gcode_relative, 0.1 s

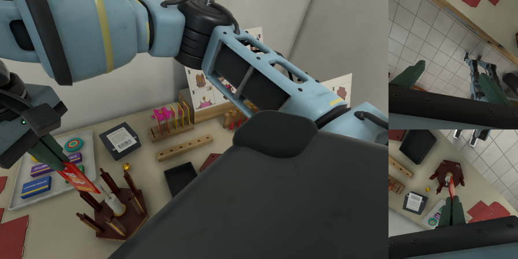R 413 -11 1134, 1 -1 -100, -57 82 -2, 2. L 279 403 1147, 1 0 -100, 0 -100 0, 110. Base. Head -45 46. Camera 124 -56 1394, 49 -49 -72, -71 -71 0

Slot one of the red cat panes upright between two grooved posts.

T1 G91 G1 X-4.5 Y5.7 Z-11.8 A0.1 B-0.2 C1.2 S0.0
